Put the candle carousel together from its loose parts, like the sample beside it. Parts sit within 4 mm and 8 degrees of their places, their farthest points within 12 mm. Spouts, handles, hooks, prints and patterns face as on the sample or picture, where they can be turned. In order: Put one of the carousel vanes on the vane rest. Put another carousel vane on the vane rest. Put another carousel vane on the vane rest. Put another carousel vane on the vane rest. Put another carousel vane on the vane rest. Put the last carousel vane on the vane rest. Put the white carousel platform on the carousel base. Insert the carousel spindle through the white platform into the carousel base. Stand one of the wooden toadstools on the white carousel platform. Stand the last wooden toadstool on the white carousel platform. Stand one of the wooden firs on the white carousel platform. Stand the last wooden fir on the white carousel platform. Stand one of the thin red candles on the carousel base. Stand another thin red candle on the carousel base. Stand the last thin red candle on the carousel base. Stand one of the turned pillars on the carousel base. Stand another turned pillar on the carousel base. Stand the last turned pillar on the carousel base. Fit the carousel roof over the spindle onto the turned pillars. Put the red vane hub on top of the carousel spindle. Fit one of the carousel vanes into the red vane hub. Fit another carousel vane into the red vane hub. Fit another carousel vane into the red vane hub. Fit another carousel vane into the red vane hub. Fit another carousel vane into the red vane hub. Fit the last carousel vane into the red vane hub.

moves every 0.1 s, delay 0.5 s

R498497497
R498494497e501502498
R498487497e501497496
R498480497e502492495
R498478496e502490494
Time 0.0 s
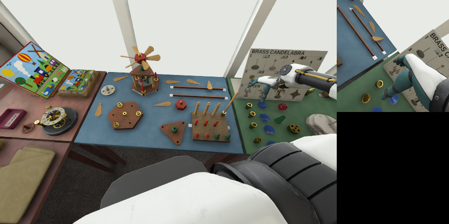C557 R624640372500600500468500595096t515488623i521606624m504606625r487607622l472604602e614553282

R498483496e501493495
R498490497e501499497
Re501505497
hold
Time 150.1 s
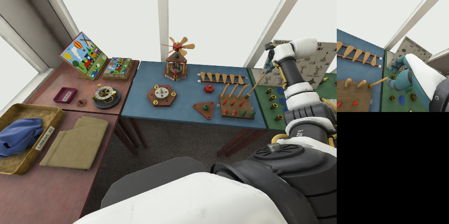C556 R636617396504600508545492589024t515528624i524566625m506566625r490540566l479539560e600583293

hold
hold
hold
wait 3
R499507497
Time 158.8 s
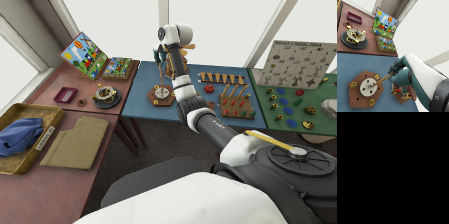C556 R488611404493600506429490569000t516539624i524555626m506550624r490543556l478542551e519598315

hold
Rt501505499i499495499l501500501
R499498499r500499501
hold
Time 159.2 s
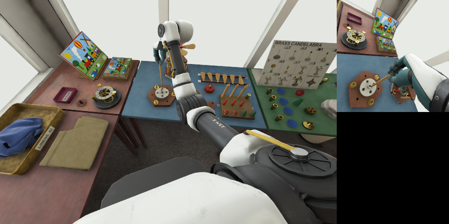C556 R488609404493600506429491569000t516539624i524555626m506550625r490543556l478542551e519597315

R500498499499500500500l500499501
R500499500497500499500
R501499501
hold
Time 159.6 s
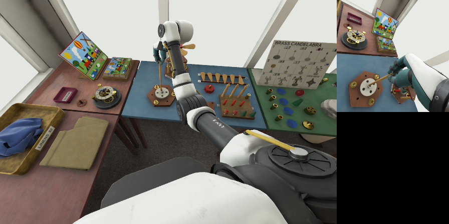C556 R488609404493600506429491569000t516539624i524555625m506550625r490543557l478542551e519597315

R500498499500500500500
hold
hold
R499498497502500501500
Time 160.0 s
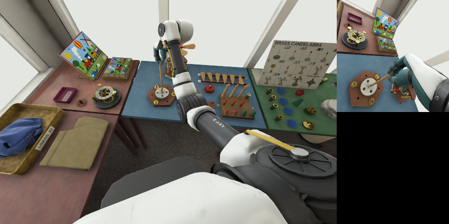C556 R488609404494600503428493570000t515538624i524555626m506550625r490542558l478541553e519595316

R499498497503500502500
R500498497
hold
hold
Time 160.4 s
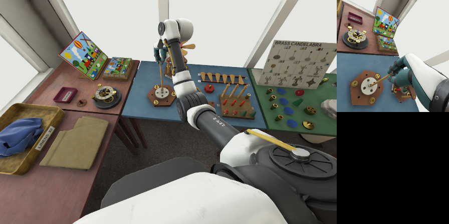C556 R488609404494600503428494570000t515538624i524555626m506550625r490542558l478541553e519595316

hold
hold
R499502499
R499506499501500501500
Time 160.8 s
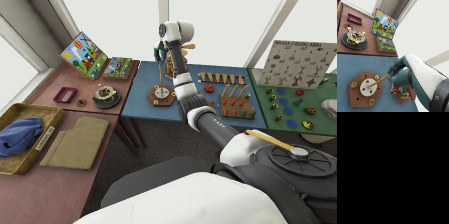C556 R488609404492600505429490569000t515538624i524555626m506550625r490542558l478541553e520597315

R499508498
R500506498
R500503498
hold
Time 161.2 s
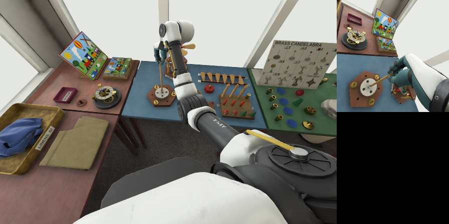C556 R488609404492600505429491569000t515538624i524555626m506550625r490542558l478541553e520597315

Rt502506498i498495498
Ri498494498
R499501499t502507497i498494497m500499499r500501499l500501499
R499502499
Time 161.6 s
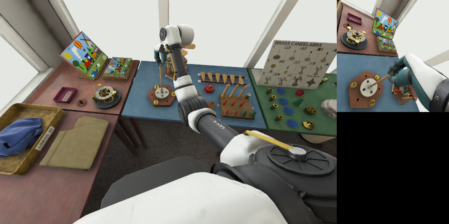C556 R488612404491599506429489569000t515539624i524555626m506550625r490542558l478541553e521599314

R499503498t502507498r500501498l500501499
R499505498m500500501
R499506498
hold
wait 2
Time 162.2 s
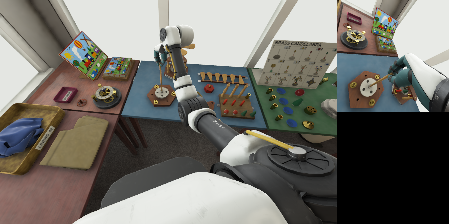C556 R488612404491599506429489569000t516539623i524555625m506549624r490543557l478541552e521599314

R500503499t502508497i498492497m500499499
Rt502506498i499494498
R500502498t500502499i500498499m500499500
Rt500499500i500501500m500501500
Rt500496500i500503500m500504500
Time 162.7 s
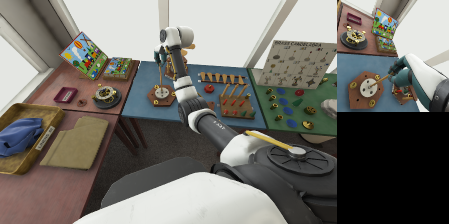C556 R488613405491599507429489569000t516540624i524555625m506549625r490543556l478542551e521599314

Rt500495500i500505500m500506500
Rt500490501i499510500m500517501r500498503l501498503
Rt499493501i500509500m500518501r500499503l500499503
Ri499505500m500511501r500498506l501498505
R499496499t500506500i500496500m500496500r500498508l501499506
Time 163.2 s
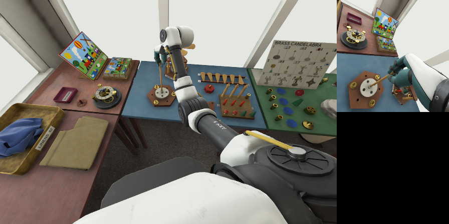C556 R488613404491599506429489569000t516539623i524556625m506549625r490543556l478542551e521599314

R498488500499500498500i500495500m500495500
R496480501497499496500t500506500i500495500m500494500
R495482502496499494500t500504500i500495500m500495500
R494490503495500493500t500504500i500495500m500495500
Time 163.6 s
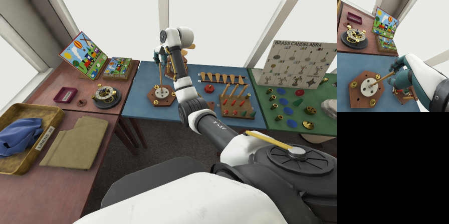C556 R488614404491599506429489569019t515531624i524565625m506564625r490542558l478540554e521599314

R496496502t500504500i500495500m500495500
R498498499499500498500t500504500i500495500m500495500
R500498498t500504500i500495500m500495500
Ri500494500m500495500
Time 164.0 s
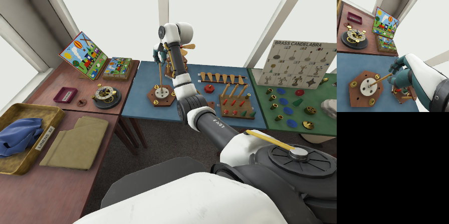C556 R488610405494600504428493569011t515536624i524562625m506562625r490540566l479539559e519596316

Rt500504499i499497499m500498499r500501499
Rt500509497i499496498m500496498r500500497l500500498
Ri499497498
Rt500505499i500498499m500498499r500500497l501500497
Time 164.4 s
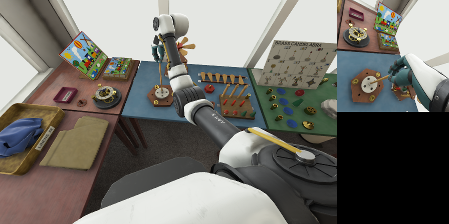C556 R487608406500600499428501569000t515540624i524556626m506555626r490540566l479539560e516590319

R498499499r500500497
R497499501501500501500l500500498
R497500500r500501498l500501498
R500503498
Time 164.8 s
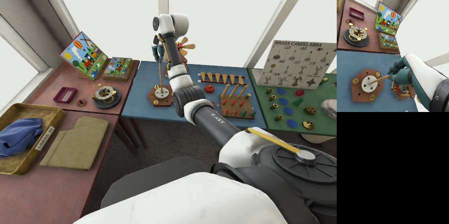C556 R487608406500600499428501569000t515543624i524552625m506552625r490540565l479539559e516590319

R501506496
R502509495t500505498i499497499m500497499
R502514495t501506498i498496499m500496498
R502518497t501506498m500495498r499501499
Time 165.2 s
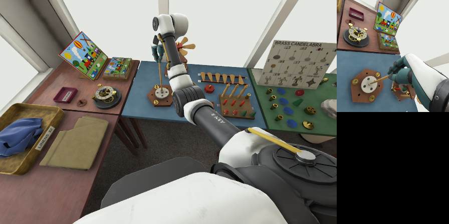C556 R486608406500600500428500569000t515544625i524552625m506552625r490540561l479539556e516589319

R501523498t501506497i498494498m499494497r499501498l500500499
R501527497t501507497i498493497l500501498
R501528497t501507497i498492497m499493496r500501498
R501527498m500493497r500501498l500501498
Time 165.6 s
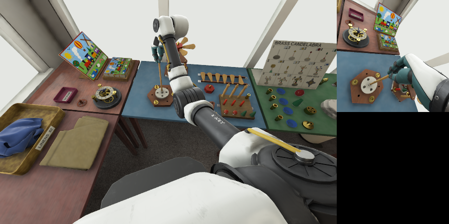C556 R487609406499600501428499569000t515546624i524553625m506553626r490541561l479540555e516591319

R501527497r500501498
R501528497r500501498
R501531496l500500499
hold
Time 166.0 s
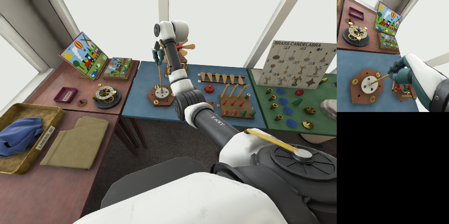C556 R487613406499600501428498569000t515548623i524554626m506553626r490541559l479541554e517593318

hold
hold
hold
hold
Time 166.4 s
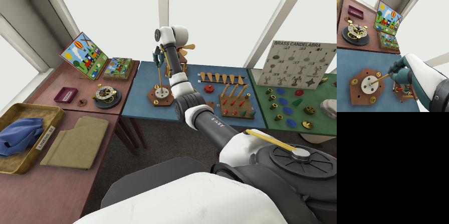C556 R487616407498600503428497569000t515550622i524555626m506554626r490543557l478542552e517595318

R501517496
R502520495
hold
hold
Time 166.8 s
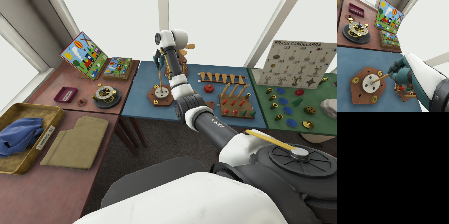C556 R487620406499600502428498569000t515549622i524554626m506553626r490543556l478542551e518596316

hold
R499507499
R497498501
R497490502
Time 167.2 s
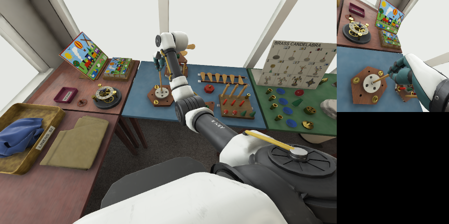C556 R487622405499600502428498569000t515549622i524554626m506554626r490543556l478542551e518597316

R498483502t501506498m499494497
R499485500t501508497
R500491498
R500497497
hold
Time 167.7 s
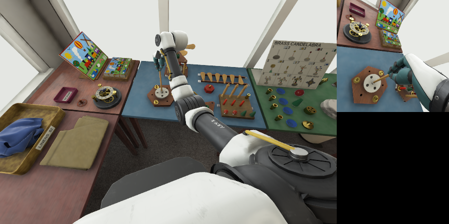C556 R487621405499600500428499569000t515548623i524553626m506553626r490543556l478542551e517596316

hold
hold
Rt500501500i500497499m500498499
Rr500500501l501500501
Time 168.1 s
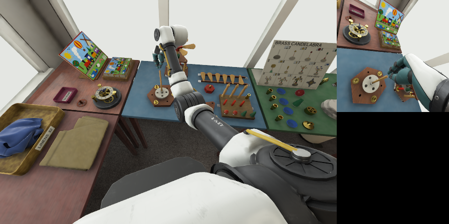C556 R487617405500600500428500569000t515547623i524553626m506552625r490543556l478542551e517594316

Rt500499500i500501500
Rt499488502i500513503m499492492r500499502
Rt499474504i498532504m499486474l501500501
Rt498460502i496540500m500490459r500497504l500500503
Rt501459499i492536496m501499462r500498506l501498505
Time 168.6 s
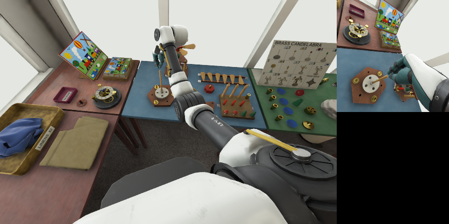C556 R487617405500600500428500569000t515545624i524553626m506552626r490543557l478542552e517594316

Rt501469496i493522495r500500505l501497504
Rt501481496i495514496m501502493r500500504l501498504
Rm500502496
Ri499503499r500500502l500500502
R505498497t500513501i500490501m500501498
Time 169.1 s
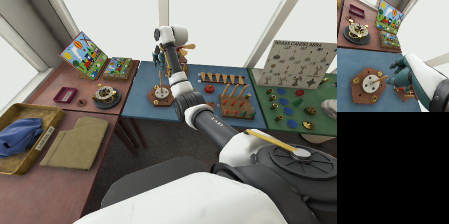C556 R487617405500600500428500569024t514521628i523582629m505538598r490541559l479542553e517594316

R519499494499501502500t500516501i500488501
R533502490498501503500t500514501i500486501
R543508487498501504500t500511500i500488500
R546513486497501504500t500513500i500487500
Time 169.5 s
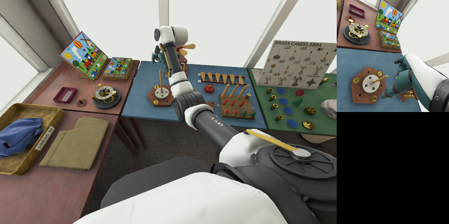C556 R487617405500600500428500569070t515489623i515605624m506543576r490540565l479539559e517594316

R547516485497501504500t500505500i500489500
R545516484497501503500t500504500i500497500m500500499
R545518484497501503500t500499500i500498500
R545518484497501503500t500502500i500498500
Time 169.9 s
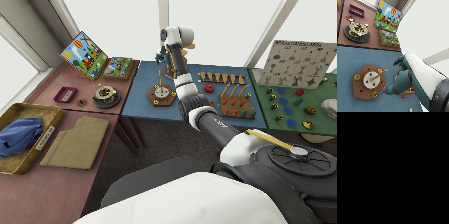C556 R495618403497600499428499570049t515504625i515592625m506543575r490540566l479539559e524598315

R545518483497502503500t500503500
R544517483497502503500i500496500
R544518483497502503500i500499500m500500501
R544517483497502502500
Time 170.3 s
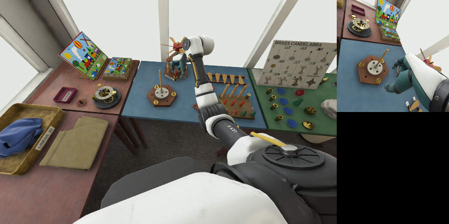C556 R514625397492600495430498571034t515513625i515579625m506543574r490540566l479539559e542606310

R545518482497502502500i500501500
R544517481498503502500
R544518481498503502500
R543517481498503502500
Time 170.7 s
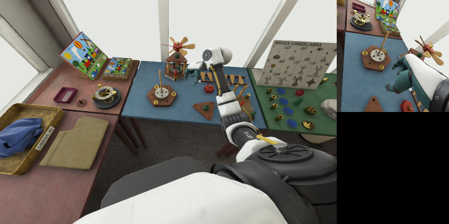C556 R533633390487599491431498573030t515515625i515577625m506543574r490540566l479539559e564609302

R544518480498503501500
R543518480498504501500
R542519479498504501500
R541519479499504501500
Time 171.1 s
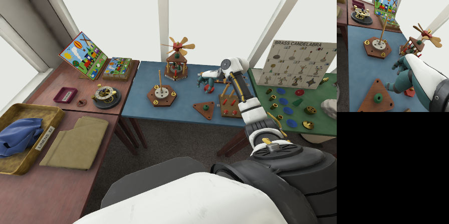C556 R554642382483598487434498575029t515516625i515577625m506543575r490540566l479539559e587603290

R537519481499505500500
R531518483499505500500
R521515487
R514511490500502499500
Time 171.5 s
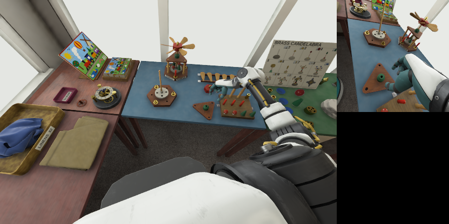C556 R573651373480597485438499579029t515516625i515577625m506543575r490540566l479539559e600594282

R508507494
R504503496500501500500
R501500498
hold
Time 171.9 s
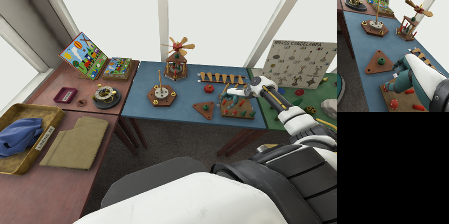C556 R586659367478596485443500582029t515516625i515577625m506543575r490540566l479539559e604590279

hold
hold
hold
hold
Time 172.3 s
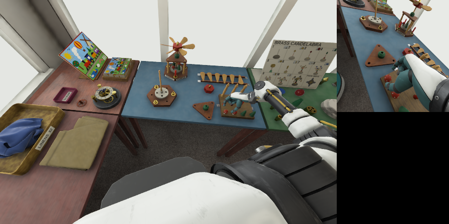C556 R591663364478596486445500584029t515516625i515577625m506543575r490540566l479539559e606589277

R498499500
hold
hold
hold
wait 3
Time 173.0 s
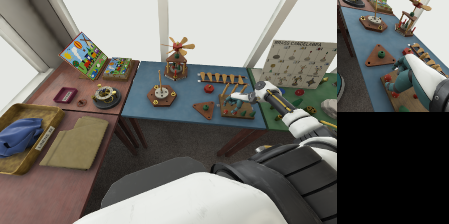C556 R591663364478597486445500584029t515516625i515577625m506543575r490540566l479539559e605589277

R499507500
R499516500
R498519500
R499516500500500499500
R499509499
hold
R499498499
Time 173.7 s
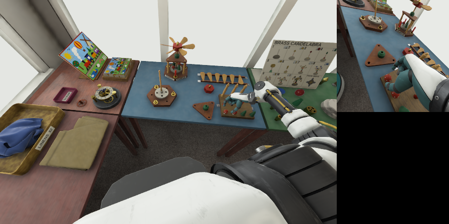C556 R591666364478596486445500584029t515516625i515577625m506543575r490540566l479539559e603593278

Rt500505500i500495500
hold
Rt500505500i500495500
Rt500505500i500495500
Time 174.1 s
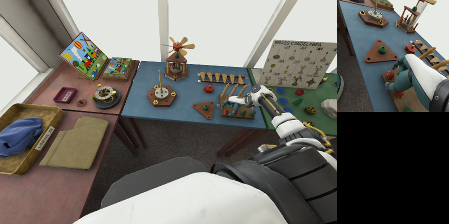C556 R591672364479597485445500584029t515516625i515577625m506543575r490540566l479539559e600596279

Rt500505500i500495500
Rt500505500i500495500
Rt500505500i500495500
Rt500505500i500495500
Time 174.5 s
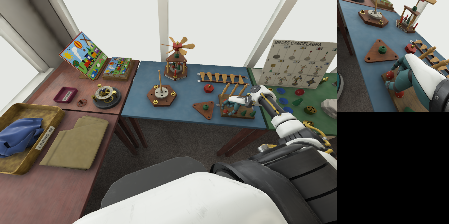C556 R591672364479597486445500584023t515520625i516573625m506543575r490540566l479539559e600596279

Rt500501499i500499499
Rt500506498i500494498m500500499r500500499
Rt500511497i501490497m500500497r500500497l500500498
Rt501514497i502487497
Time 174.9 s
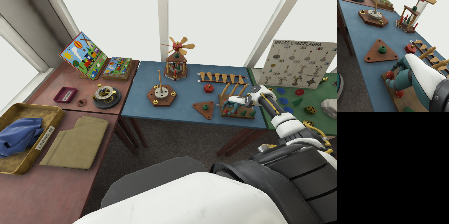C556 R591672364479597486445500584015t515525625i516567626m506543575r490540566l479539559e600596279

R499497499t501513497i502488497m500500497r500500497l501500497
R499492499m500500497r500500497
R499487499m500500497l501501497
R499484499m500500497r500500497
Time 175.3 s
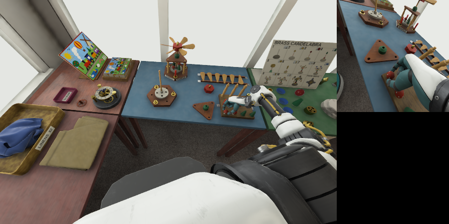C556 R591672364479597486445500584013t515527624i515566625m506544574r490540565l479539559e600596279

R499485500
R499490500m500500497r500500497l500500498
hold
R498498499m500500497r499501498l500500498
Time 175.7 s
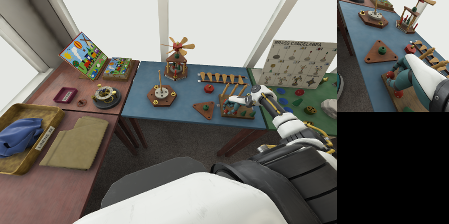C556 R591669364479597486445500584012t515528624i516566625m506544570r490540561l479539556e601595278

hold
Rm500501498l500501499
R498497500m500501498r500501499
R490491501500500499500
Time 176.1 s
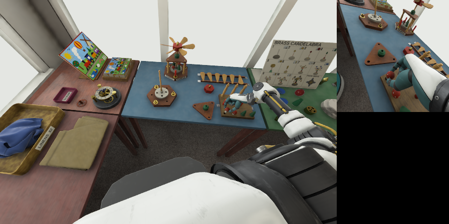C556 R592665364479597486445500584012t515528624i516566625m506544567r491540559l479540553e603592278

R481484502500500498500
R473482503501500498500r500501499l500501499
R468484503501501497500
R465487502502501497500
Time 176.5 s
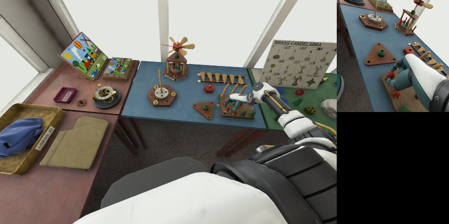C556 R591665364479597486445500584012t515528624i516566625m506545564r490541557l479541552e604592278

R466488502503501498500
R472490501502501498500
R479493501502501499500
R487495500
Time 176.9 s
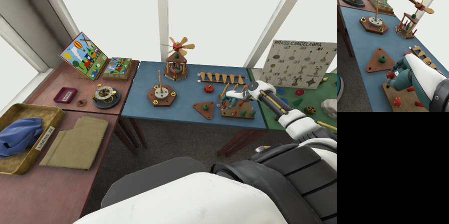C556 R583660366481597486445501584012t515528624i516566625m506545563r490542556l478541551e605590276

hold
hold
hold
R499499500
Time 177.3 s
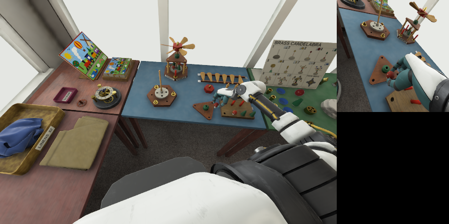C556 R571656367485598489447501585012t515528624i516566625m506545563r490542556l478542551e604593274

B501501501
B507506511
B518514528
B528523544
R493500505499500499500 B532527550
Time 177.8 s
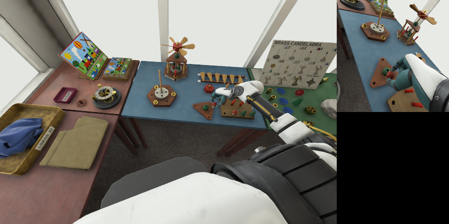C556 R569655367484598490447500585012t515528624i516566625m506545563r490542556l478542551e604594274

B529524546
R499498499500500499500 B520516532
B508507513
hold
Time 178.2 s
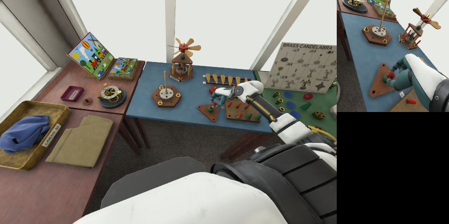C556 R567655368484598491447499585012t515528624i516566625m506545563r490542556l478542551e603594273

R507497493
hold
hold
Rt502512497r500501500
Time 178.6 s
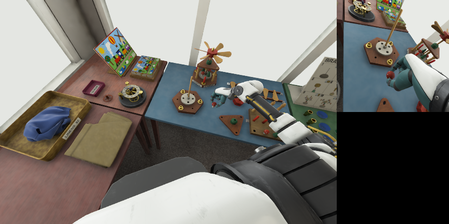C557 R571656365486598489447501585012t515528624i516566625m506545563r490542556l478542551e608593270

hold
hold
hold
hold
